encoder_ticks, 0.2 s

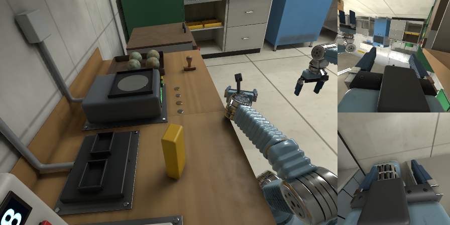R joints -22 24 -14 75 -14 85 11, 537 -203 709, 0 0 -100, 0 -100 0, 94. L joints 19 -38 10 129 55 36 103, 398 216 857, 87 -41 -29, 43 90 1, 94. Torso joints 182. Camera -297 520 1340, 78 3 -63, -4 -99 -10
1797,2317,1890,2900,1885,3021,2170,94,2261,1621,2158,3519,2678,2458,3222,94,182

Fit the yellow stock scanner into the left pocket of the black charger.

1797,2317,1890,2898,1885,3023,2169,94,2261,1620,2158,3520,2677,2459,3223,94,182
